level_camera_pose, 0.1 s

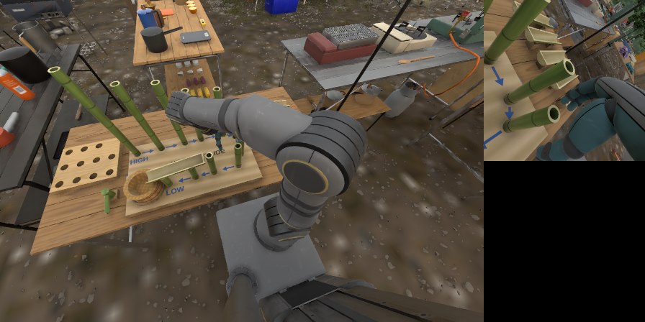R -41 447 346, 8 99 -12, 84 0 54, 63, tips 12 2 104, 18 77 106, 3 77 106. Base. Head -17 59. Camera 653, 0 85 52, 100 0 0
R490612337508599488584500554063t500500500i500500500m500500500 B500500500 E500500

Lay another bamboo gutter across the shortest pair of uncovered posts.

R500612340505599487593500536063 E501500
